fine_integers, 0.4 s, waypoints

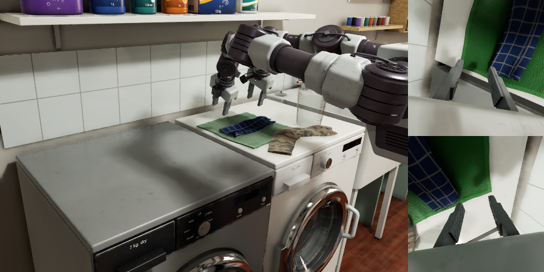R 763 -221 936, 32 -20 -92, 95 4 32, 52. L 748 -6 942, 42 -27 -87, -91 -5 -42, 51. Camera -209 910 1345, 70 -61 -36, -65 -76 3
76251,-22136,93640,19426,19547,1194,5152,74799,-589,94214,-20569,20900,-7676,5105

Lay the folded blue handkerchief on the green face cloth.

72729,-22422,102346,19702,20116,2031,6320,71471,-814,103060,-20592,20927,-7530,6380
